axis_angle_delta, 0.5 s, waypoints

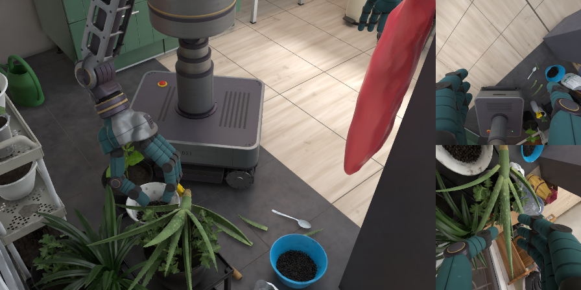R 56 -889 688, 46 -38 -80, 89 20 41, 49, tips 0 -42 232, 37 36 234, 0 36 234, -37 36 234. L 711 -99 740, 0 0 -100, 0 -100 0, 202, tips 0 120 232, 37 -117 234, 0 -117 234, -37 -117 234. Camera 319 -1622 1582, -9 72 -69, 99 13 0

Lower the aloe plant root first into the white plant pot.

right position: 1.8 -3.9 -4.4; rotation: -0.55 -0.07 -0.83 1.8; gripper: 4.8; thumb: 0.0 0.2 0.0; index: 0.0 0.1 0.1; middle: 0.0 0.1 0.1; ring: 0.0 0.1 0.1
left position: 0.0 0.0 0.0; rotation: -0.78 -0.62 0.10 0.1
